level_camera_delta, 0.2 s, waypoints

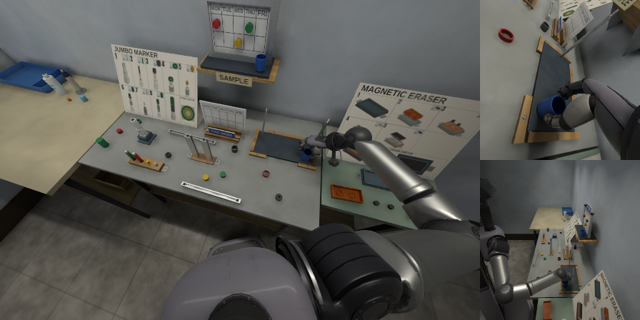R 279 559 369, 0 100 0, -69 0 72, 32, tips 13 16 104, 20 61 105, 5 61 105, -9 36 48. Base. Head -12 59. Camera 1409, 0 86 52, 100 0 0

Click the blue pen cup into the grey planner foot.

R500502500500500500485t501513498i499494499m500494499r500500500 B500500500
